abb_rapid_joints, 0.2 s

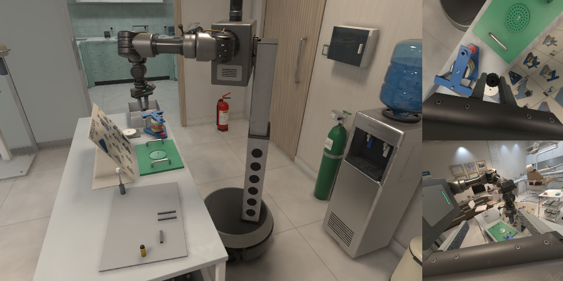R joints 34 60 -10 116 -54 47 -111, 433 -244 514, -2 100 -7, 100 2 -2, 110. L joints 93 15 -111 92 -70 3 136, 527 127 220, -1 0 -100, 51 86 0, 27. Torso joints 892. Base. Camera -125 1345 749, 19 -85 -48, -98 -22 0
T_ROB_R: MoveAbsJ [33.5,59.7,-10.0,115.6,-54.2,47.3,-110.7], vmax, fine, tool0;
T_ROB_R: g_MoveTo 110.0;
T_ROB_L: MoveAbsJ [93.1,15.0,-111.4,92.1,-69.6,2.8,136.4], vmax, fine, tool0;
T_ROB_L: g_MoveTo 26.9;
Set_torso [892.2];
Set_base [0.0,0.0,0.0];

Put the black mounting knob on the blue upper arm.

T_ROB_R: MoveAbsJ [33.5,59.7,-9.9,115.6,-54.1,47.4,-110.7], vmax, fine, tool0;
T_ROB_L: MoveAbsJ [91.3,7.1,-111.0,86.8,-69.4,2.8,140.0], vmax, fine, tool0;
T_ROB_L: g_MoveTo 0.0;
Set_base [0.1,0.0,0.0];
